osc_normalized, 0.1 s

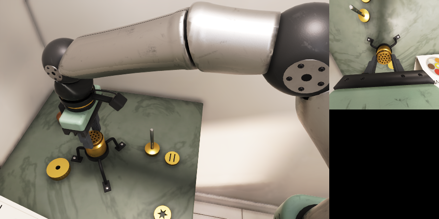R 624 -105 999, 0 0 -100, 0 100 0, 42. Camera 405 208 1492, 9 -65 -75, -99 -17 2

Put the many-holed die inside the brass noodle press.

[0.000, 0.000, 0.000, 0.000, 0.000, 0.000, 0.42]
